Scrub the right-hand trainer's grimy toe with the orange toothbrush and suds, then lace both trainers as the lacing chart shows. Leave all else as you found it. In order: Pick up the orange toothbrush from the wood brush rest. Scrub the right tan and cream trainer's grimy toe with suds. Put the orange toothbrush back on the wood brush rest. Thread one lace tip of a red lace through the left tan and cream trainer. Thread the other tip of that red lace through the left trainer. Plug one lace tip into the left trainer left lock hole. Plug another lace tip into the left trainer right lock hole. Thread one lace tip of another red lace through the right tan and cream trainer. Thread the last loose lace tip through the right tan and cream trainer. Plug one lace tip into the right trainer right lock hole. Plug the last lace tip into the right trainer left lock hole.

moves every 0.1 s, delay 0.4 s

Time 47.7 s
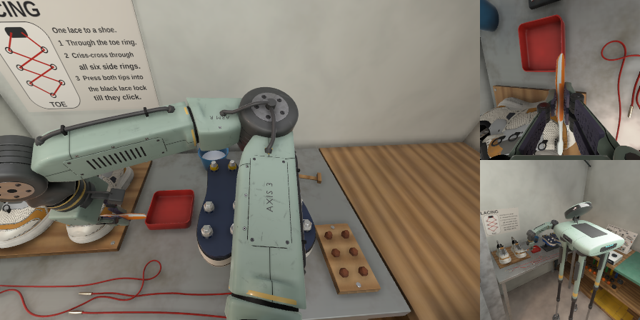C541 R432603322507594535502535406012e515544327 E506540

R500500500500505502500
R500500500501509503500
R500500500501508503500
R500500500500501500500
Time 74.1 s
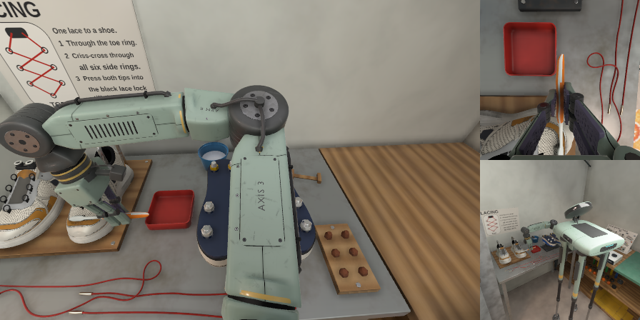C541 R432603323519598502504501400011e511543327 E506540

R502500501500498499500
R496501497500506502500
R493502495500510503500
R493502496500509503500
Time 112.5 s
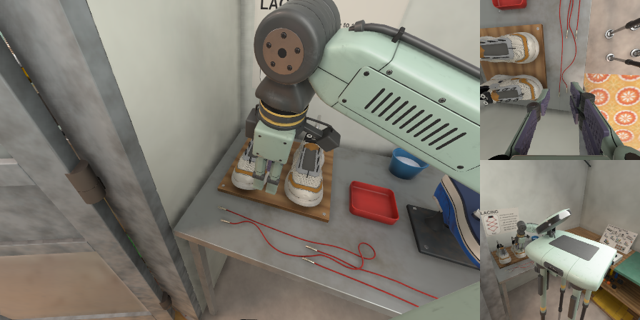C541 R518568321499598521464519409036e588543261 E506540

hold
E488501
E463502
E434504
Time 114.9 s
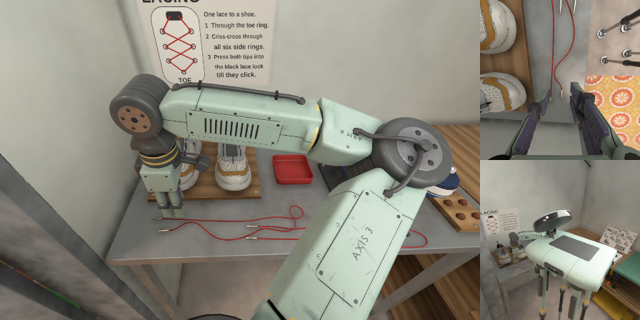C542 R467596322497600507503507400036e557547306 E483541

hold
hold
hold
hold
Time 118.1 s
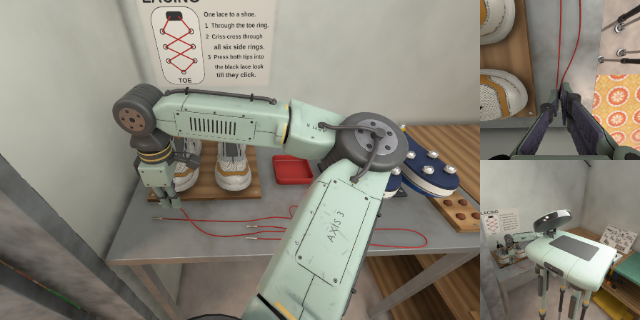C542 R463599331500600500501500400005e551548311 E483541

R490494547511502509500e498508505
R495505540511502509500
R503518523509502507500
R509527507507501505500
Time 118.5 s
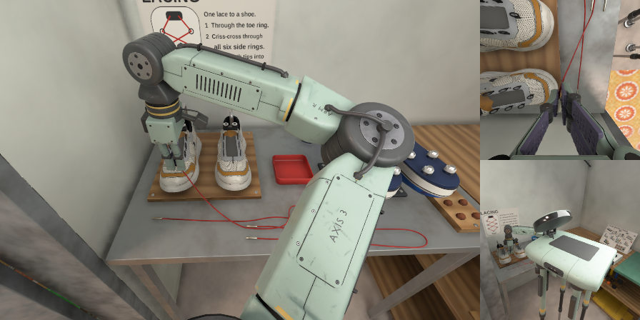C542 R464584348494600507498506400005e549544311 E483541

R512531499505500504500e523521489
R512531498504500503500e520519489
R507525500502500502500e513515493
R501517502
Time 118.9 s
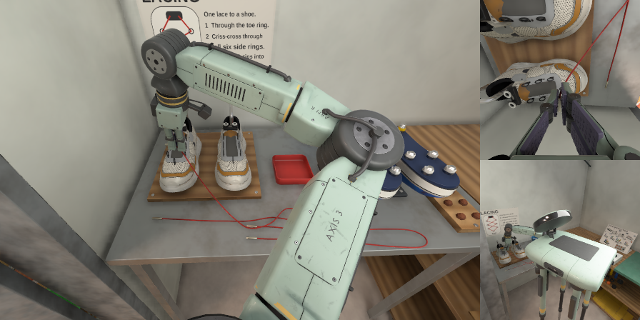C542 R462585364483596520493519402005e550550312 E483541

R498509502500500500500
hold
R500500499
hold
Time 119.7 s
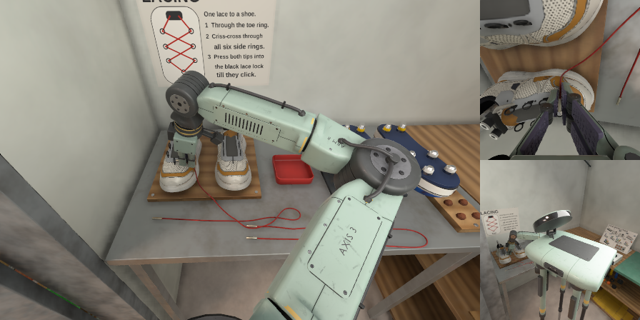C542 R466600364479594526492525404005e558559308 E483541

R493500500500499503500
R495503501499497508500
R497506500499495512510
R499505500499496511506
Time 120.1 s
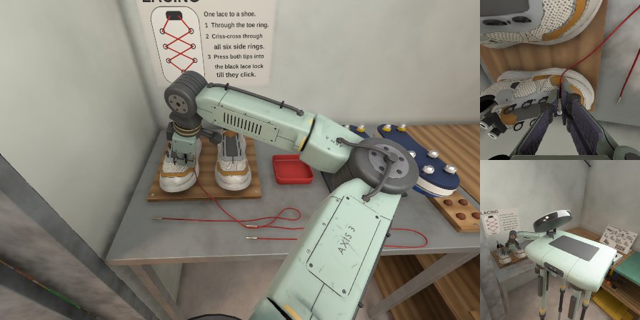C542 R465600364479594526492525404005e558559309 E483541

hold
hold
R499501501500500500508
R502493499
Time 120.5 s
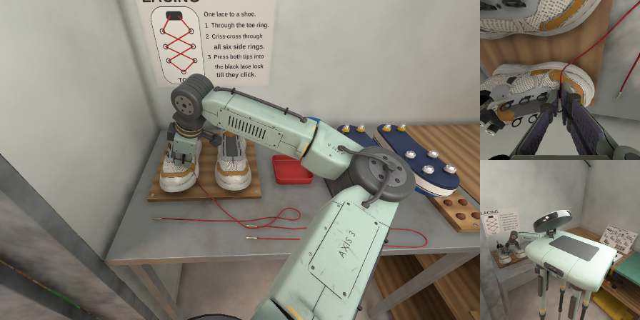C542 R463600364468592524494524403005e560565308 E483541

R506483496e504491495
R507483496e505490494
hold
R501499500
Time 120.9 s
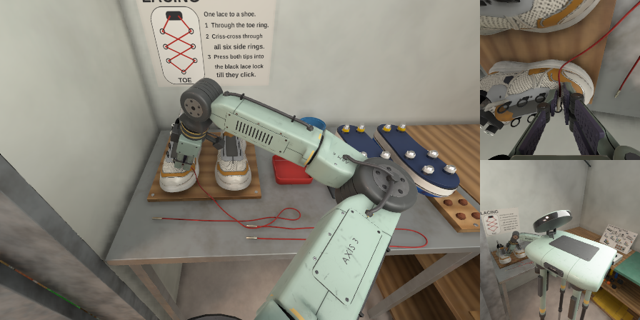C542 R463601364464590523494523403012e561568307 E483541

hold
hold
R504505500500499503495
R507510500500498506500
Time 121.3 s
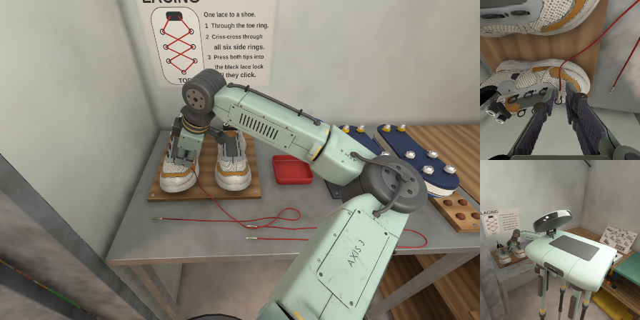C542 R465596363464590524494523403020e563565306 E483541

R509512501500498507500
R508511501500498506500
R503509501500499504500
R499508501
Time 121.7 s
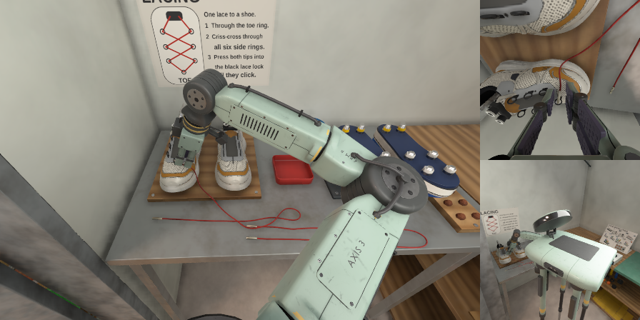C542 R465596363462590523494523403020e564567305 E483541

R497507501
R496507501500500500485
R498504501
hold
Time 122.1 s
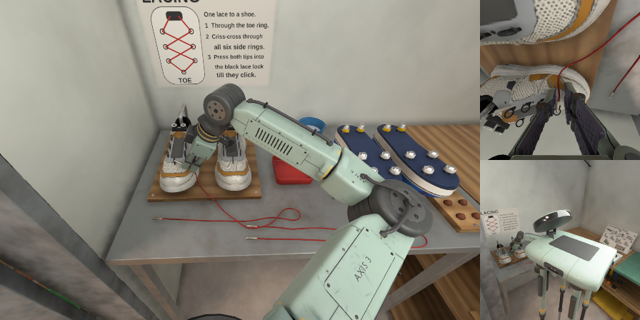C542 R468601363454586522495522403015e568576301 E483541

hold
hold
hold
hold
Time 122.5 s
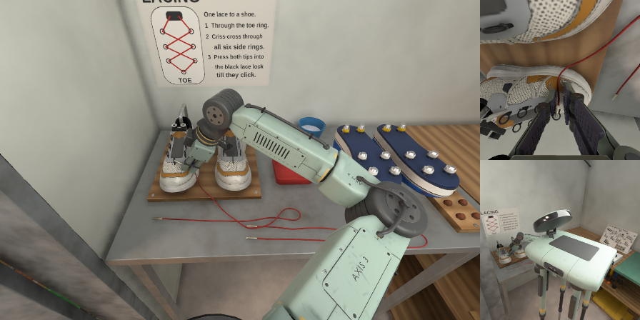C542 R467604364454586522495522403012e567577302 E483541

hold
R500500500500500500514
hold
hold
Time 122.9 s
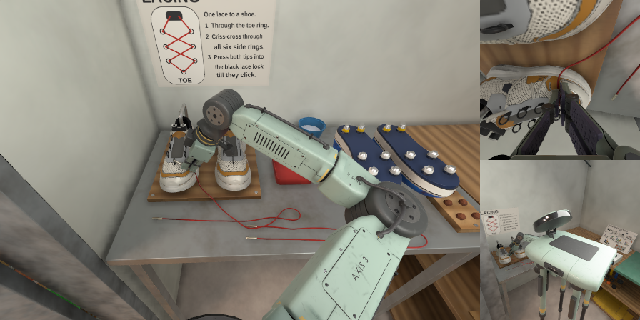C542 R467604364454586522495522403000e567577302 E483541

hold
hold
hold
R499501501500500499500
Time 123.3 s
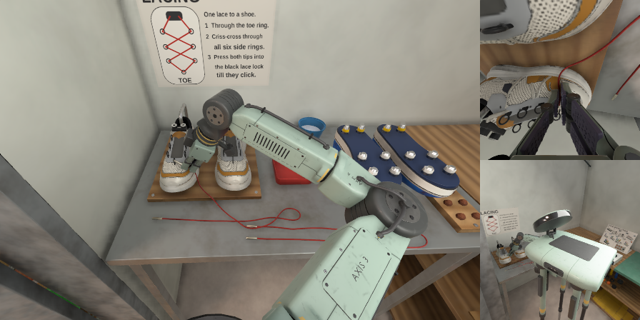C542 R467604364454586522495522403006e567577302 E483541

hold
R498502500500500499486
hold
hold
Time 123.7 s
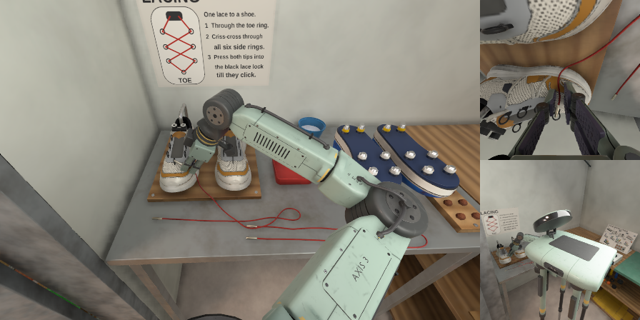C542 R467604364454586522495522403015e567577302 E483541

hold
hold
hold
hold
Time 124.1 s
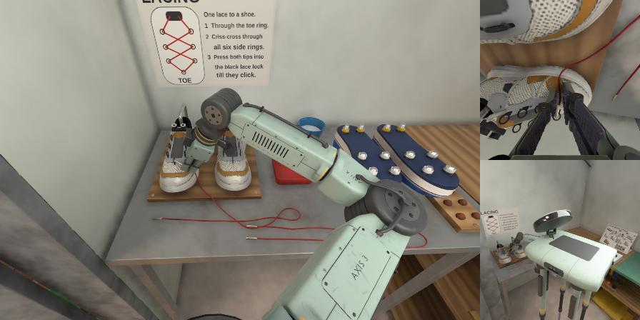C542 R467604364455586522495523403008e567577302 E483541

hold
R498498500500501497500e497488503
R496496501500501495500
R495494501500502494500
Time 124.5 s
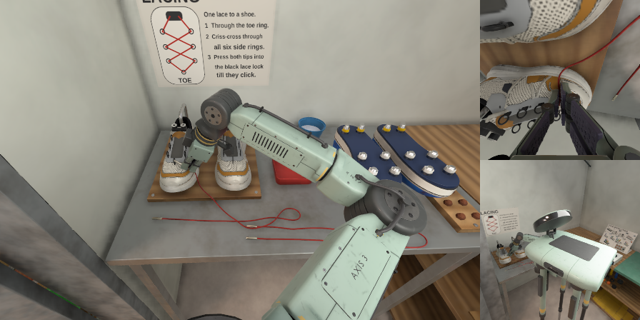C542 R467604364455586522495522403002e567577302 E483541

R495494501500502494500
R496494501500502492500
R495494501500502490500
R496495501500503489500
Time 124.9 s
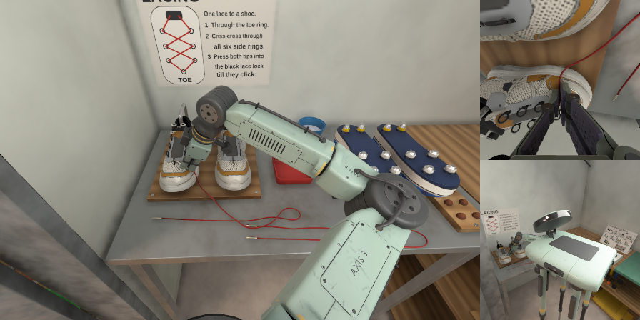C542 R466603364458588523495523403002e566572304 E483541

R496495501501503489500
R495495501501503488500
R495496501500503489510
R497497501500502493500
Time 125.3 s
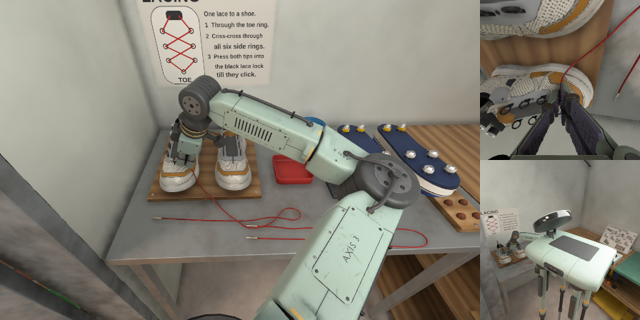C542 R464600364469592524494523403002e560564308 E483541

hold
hold
R500499499500500500500
R501492497e501492497
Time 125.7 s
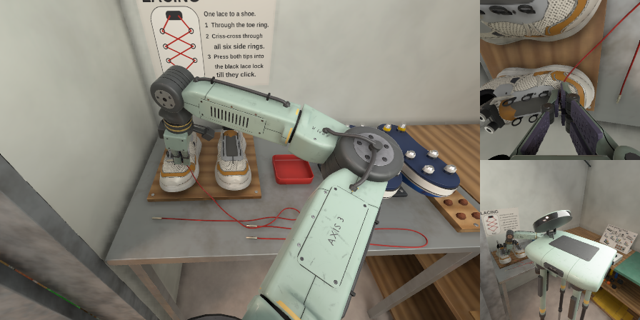C542 R462598364486596525494524403003e552555313 E483541

R500484494501501500508
R491485494503507496500
R479493496505514492500
R468499497508519490500e452482521
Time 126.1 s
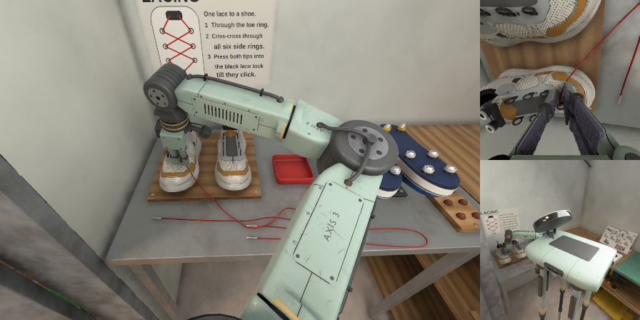C542 R462598365489596525494525403012e550553313 E483541

R467501498509519490500e447490523
R479501499506512494500e464494514
R493500499503505498500e486495504
hold
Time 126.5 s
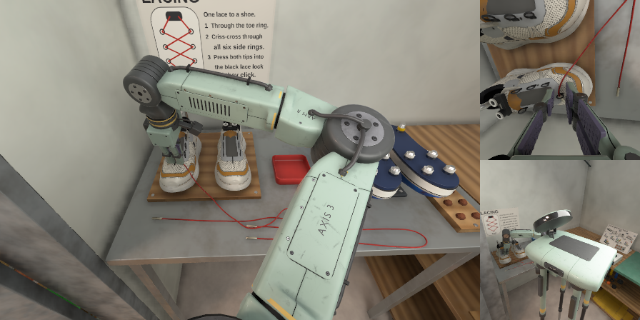C542 R458593363498595530485529406020e544546315 E483541

R501500500500500500500
R499501500499498499494
R499504501496492494500
R499506501492485490500
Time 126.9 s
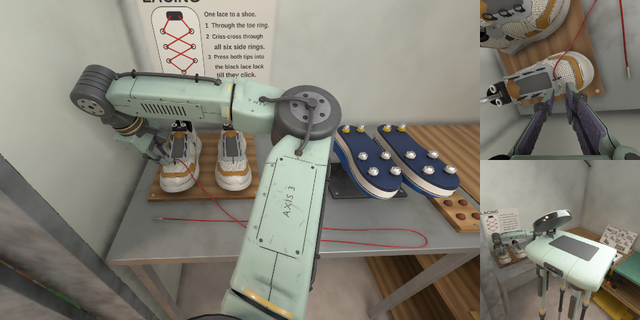C542 R449593362513592537472539412020e529542321 E483541

R498508502490481488500
R498508502490481488500
R498508502490481488500
R499508502490482489500e485502505
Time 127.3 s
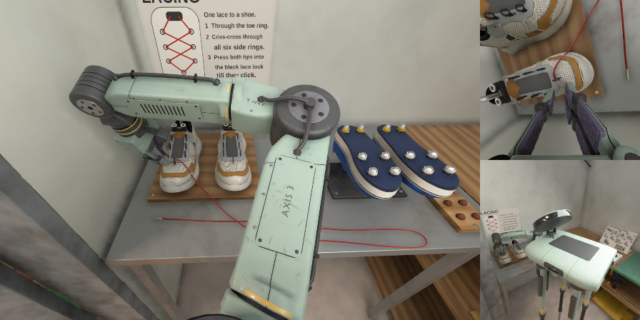C542 R449594362514592537474539412018e528543321 E483541

R500509503494489493500e492503503
R502510502498496497486e499503501
R502507501
hold
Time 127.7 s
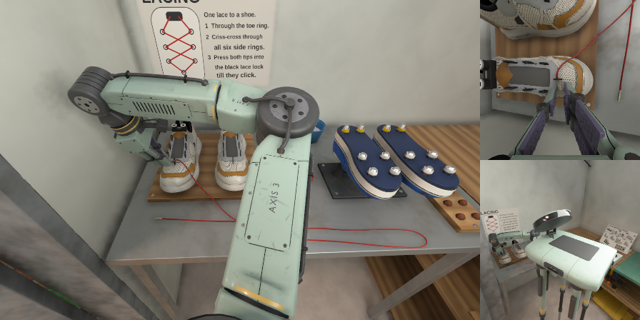C542 R448597363521594528505527404014e522545324 E483541

R500500500500500501500
hold
hold
hold
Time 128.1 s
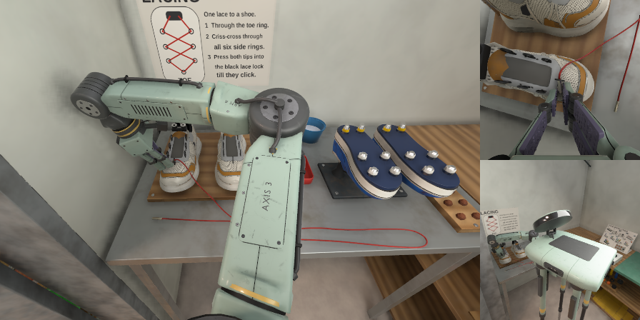C542 R448601364526594524520519404006e520545325 E483541

hold
R498499500500498500500
R496498499500496500500
R495497498500496500500
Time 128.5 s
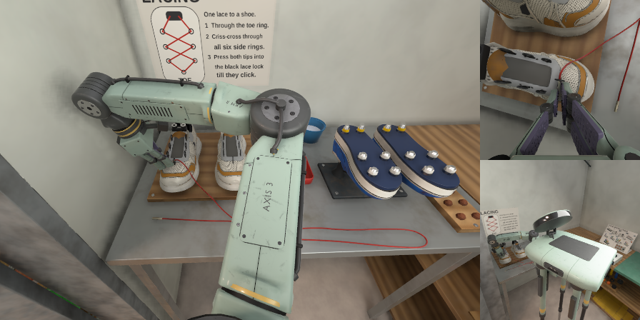C542 R448601364525594524520519404005e520546325 E483541

R495496496499494501500
R495492491495485511500
R496489485491475520500
R500491476490468518500e546525491
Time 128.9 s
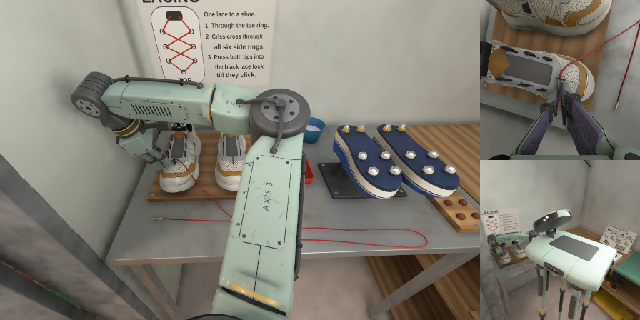C542 R448600363524594525523519405005e520546325 E483541

R501498468491463511500e534523492
R502506461493461501500e516518497
R504512456494460493500e504512501
R505515452494460490500e498508503
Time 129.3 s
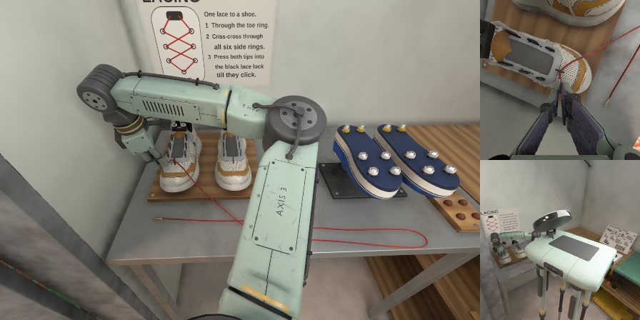C542 R446597360505597522541518410005e529550324 E483541

R504513458494468492500
R502506479497485496500
R501502494
R501500500499500500500
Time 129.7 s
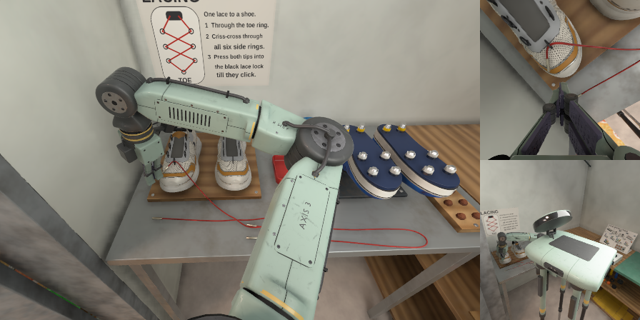C542 R447599344492599509582512444000e538557322 E483541

R500500500
R500500500500500500500
R500496507503507498520
R500488520509519494500
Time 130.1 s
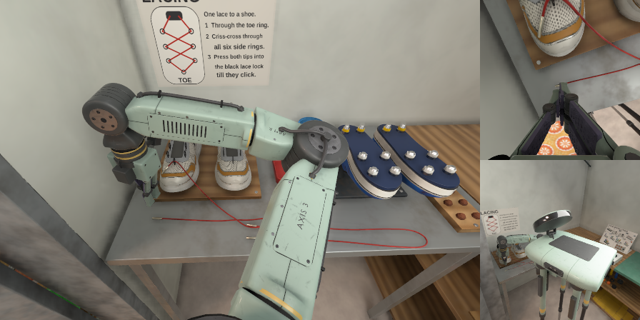C542 R448602333498600504595503470000e537559323 E483541

R499483530513528492500
R499481532516531492500e476463498
R500482533517530494500e477467497
R500484532517527496500e479474497
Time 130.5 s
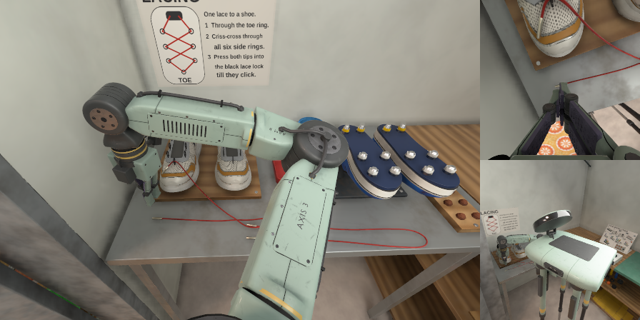C542 R448601334499600505594503466000e537558323 E483541

R501491532513521497500e483484499
R502501528507510499500e491496501
R502506521
R501504509501500500500
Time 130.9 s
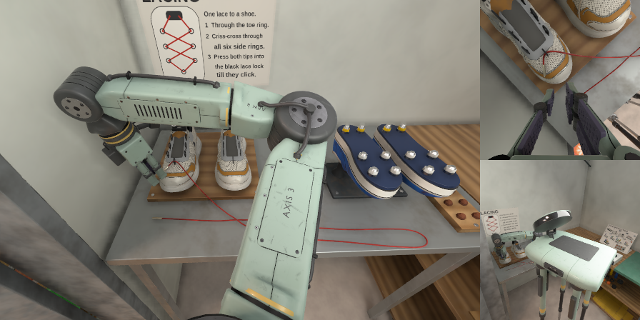C542 R448594347515596523572505430020e528544322 E483541

hold
hold
hold
hold
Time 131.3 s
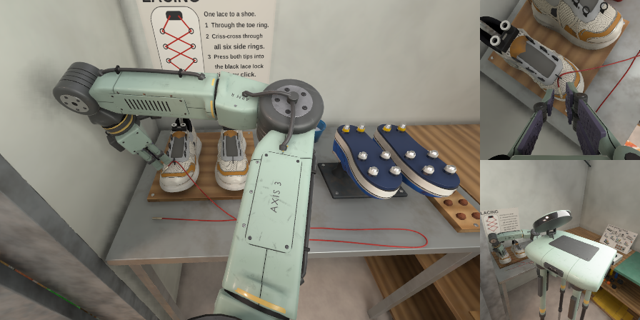C542 R448593359523592530557513419020e523541322 E483541

hold
hold
R499506500494496498500
R498511501488493495500
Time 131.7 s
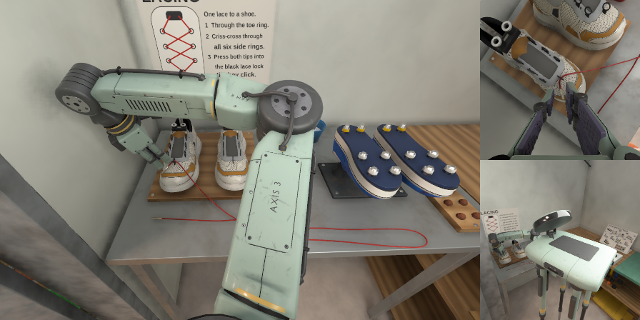C542 R448593359523592531557513419020e523541322 E483541

R498514502485492495500
R498513502485492496500
R500510502491495497500
R501509501
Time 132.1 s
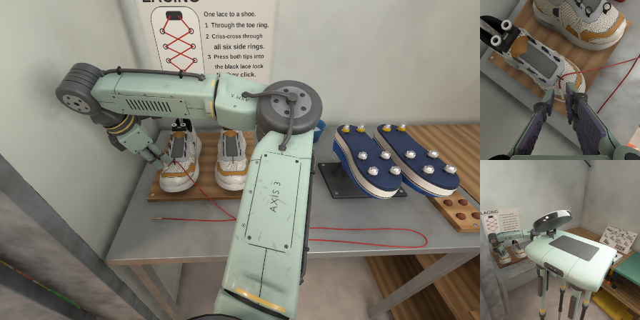C542 R448594359523593528559510420020e522542323 E483541

R502508501
R503507501500500501480
Re503499499
R501502500500500500500
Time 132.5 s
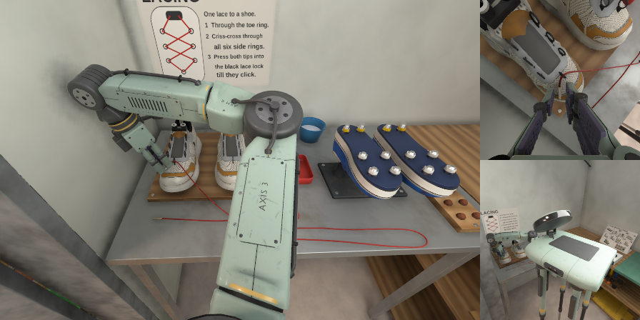C542 R448599360527595513567492426020e517547326 E483541

hold
hold
hold
hold
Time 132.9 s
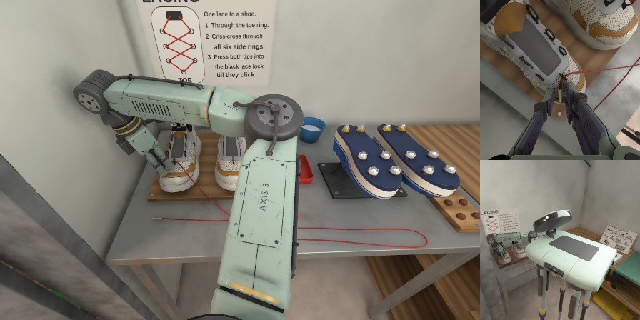C542 R448602360527596513567491427018e518548326 E483541

hold
hold
hold
R498498499
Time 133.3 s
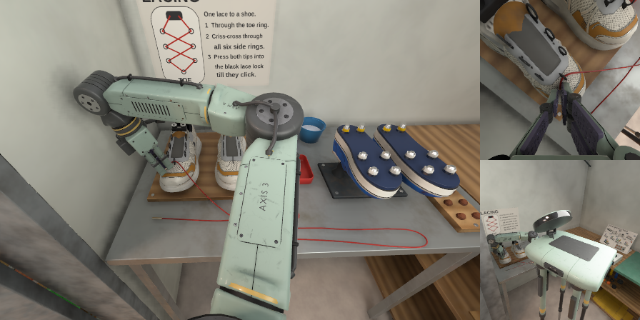C542 R448602360527595513567491427005e518548326 E483541

R496494497501501503500
R494488494503506518500
R494485488503508532500
R498491475499493526500e552520487
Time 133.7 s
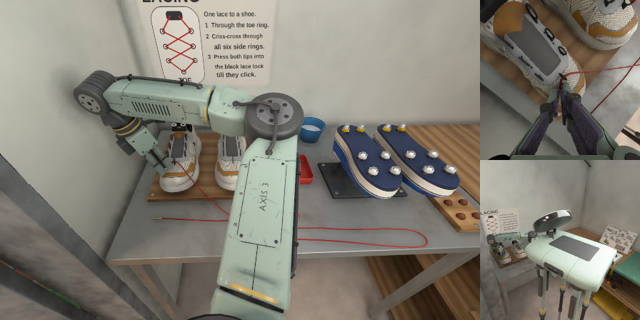C542 R448602360527595513567491427005e518548326 E483541

R501501461495474512500e534519491
R503510454493462499500e513516498
R505515453493459492500e503513502
R505516453494465492500e499510503
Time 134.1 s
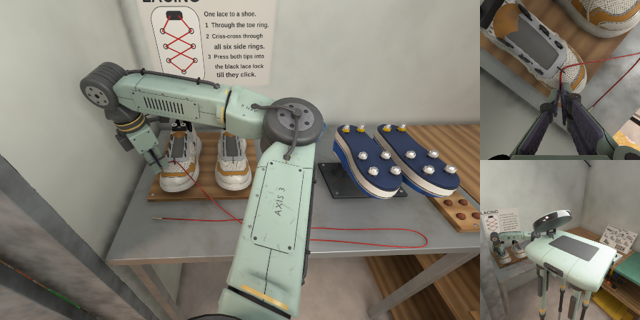C542 R446598357505599515562508422005e529551324 E483541

R505517451495472494500e500509502
R504516454497481497500e502509501
R504516456498489498500e501508501
R503516458498495499500e500506501
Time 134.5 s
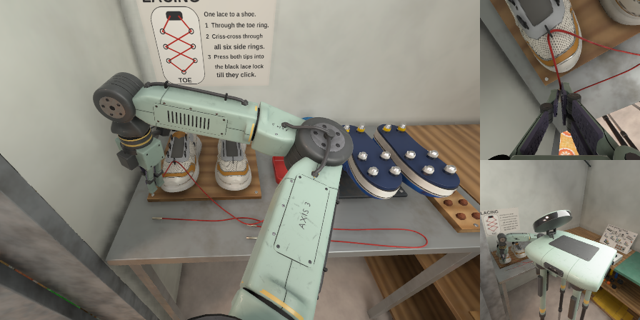C542 R447601340495600506591507458005e538558322 E483541

R503516458499496500500e500503500
R503516458499497500500
R503515463499496500500
R502512488499493500500
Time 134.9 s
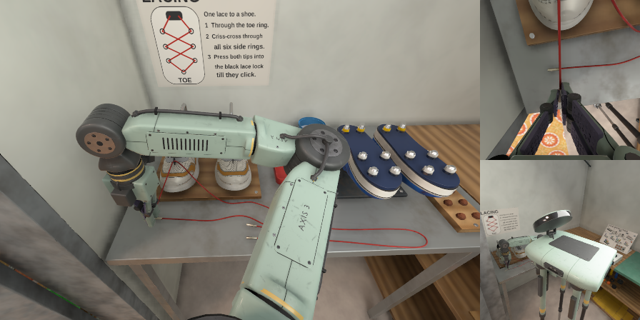C542 R449608320500600501599500487005e539561322 E483541

R502508515499491500500
R502505529499490500500
R502506529500489500500e508506497
R502508522501492500500e504506498
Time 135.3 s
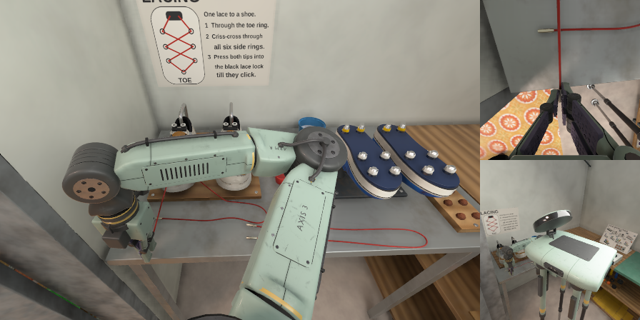C542 R451614302500600501600500493005e538563323 E483541

R501509513501495500500e504505499
R500507507e501504500
hold
R500500500
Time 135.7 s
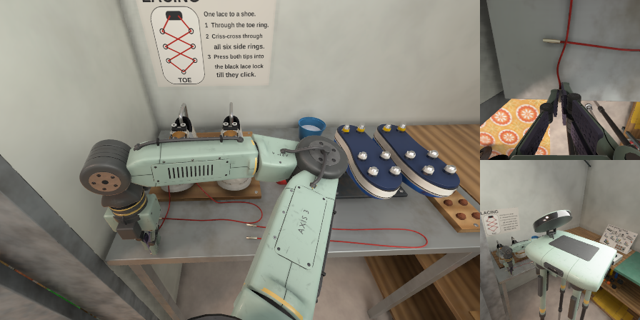C542 R451618311500600499600500508005e540567322 E483541

hold
R500500500500500500510
R500500500500500500506
hold
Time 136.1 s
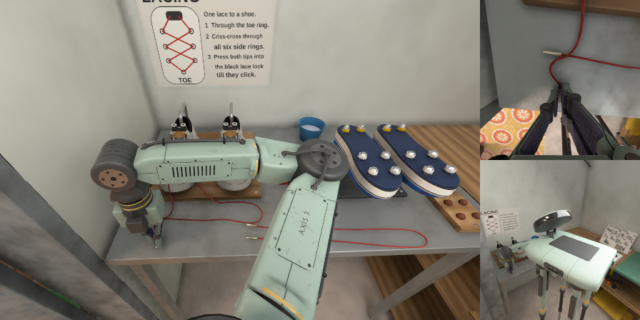C542 R452620315500600500599500512005e541569322 E483541

hold
R500499500500502500524
R500493501500510500500
R500487501500519500500
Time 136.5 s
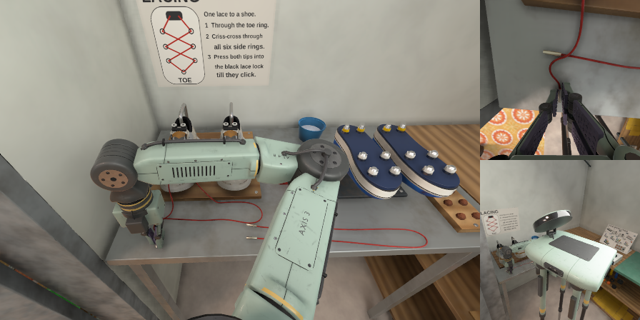C542 R452620315500600500599500512010e541569322 E483541

R500489501500531500500e500486498
R500496502500540500500e501485497
R500500503500544500500e501486497
R500500503500544500500
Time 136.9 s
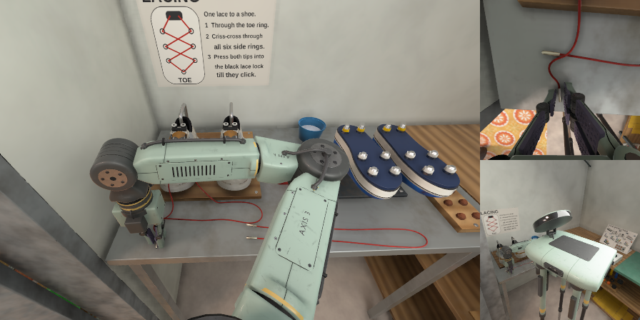C542 R452620315500600500600500509014e541568322 E483541

R499500502500544500500
R500500502500545500500e499487497
R500500502500545500500
R500500502500545500500e501485496
